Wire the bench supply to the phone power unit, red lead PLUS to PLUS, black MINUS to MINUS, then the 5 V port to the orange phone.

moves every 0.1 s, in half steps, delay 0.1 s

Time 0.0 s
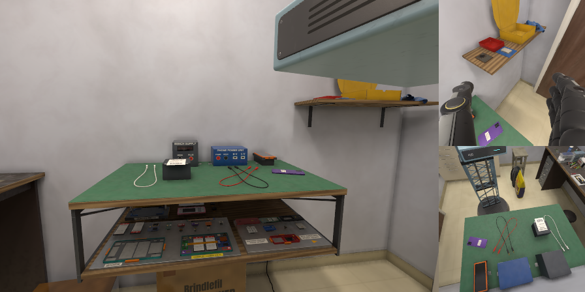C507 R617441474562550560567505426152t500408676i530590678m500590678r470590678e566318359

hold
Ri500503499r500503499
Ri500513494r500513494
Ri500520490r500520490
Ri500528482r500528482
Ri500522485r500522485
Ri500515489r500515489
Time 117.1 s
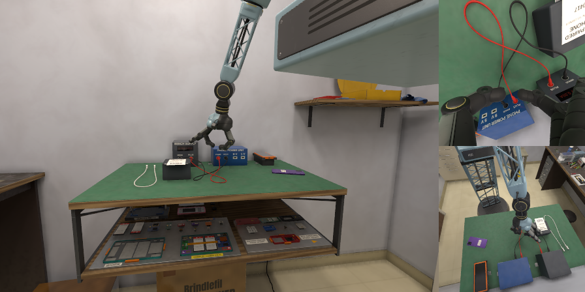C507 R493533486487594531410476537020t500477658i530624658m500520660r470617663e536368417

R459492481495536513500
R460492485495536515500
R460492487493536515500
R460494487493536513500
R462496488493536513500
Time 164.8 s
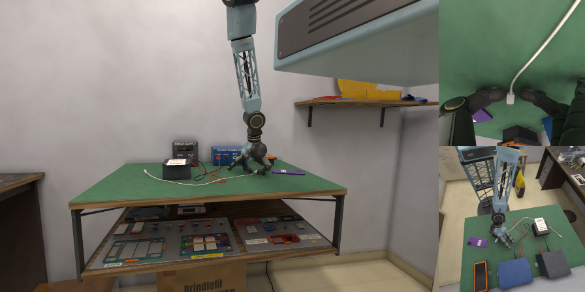C507 R542565486510595530416492553023t500476656i530625657m500522660r470624657e514395420

Rm500495500
Rt500502502m500495500
Rt500502502m500495500
Rt500502501m500495500
Rt500503501m500495500
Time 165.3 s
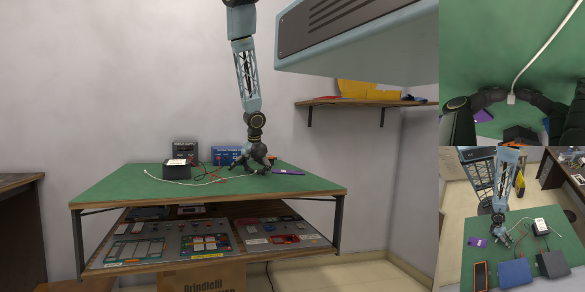C507 R542565486510595530416492553013t500479657i530625657m500515660r470624657e513395419

Rt500503501m500495500
Rm500495500
Rt500500501m500497499
Rt500502500i500497503m500495497r500496504
Rt500503499i500493506m500494496r500493506
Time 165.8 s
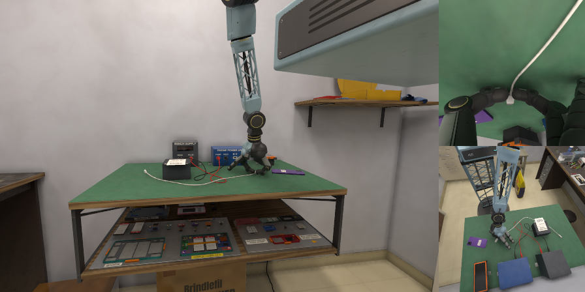C507 R542565486510595530416492553005t500482656i530625657m500510660r470624657e513395419

Rt500503500i500493506
Ri500492506m500494497r500492506
Ri500492506r500492506
Ri500492506r500492506
Rt500504500i500492506m500493497r500492505
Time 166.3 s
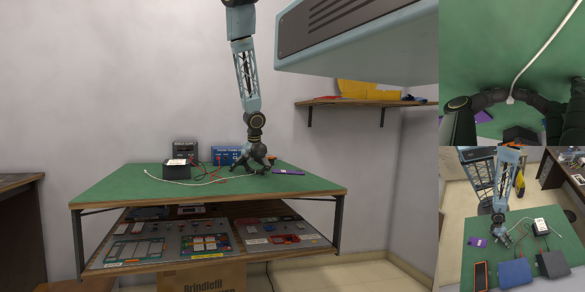C507 R542565486510595531416492553004t500482656i530617664m500509660r470613666e513395419

Rr500492505
Ri500492506m500493496r500492505
R500504500r500492505
R500500500e497500497
R500492500e502492498
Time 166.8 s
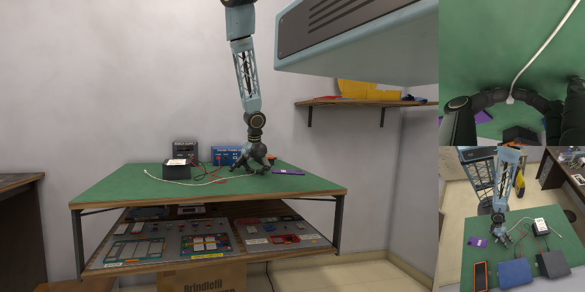C507 R541564486509595531416491553004t500482657i530614666m500509660r470602674e512395418

R501484504500496498500e510484500
R499476512500486498500m500494497e516478501
R500474518498480498500t500503499i500499500m500496498r500500499e518478502
R500474518498480500500t500503498i500502498r500503498e518480504
R501482515500486500500r500502498e512488503
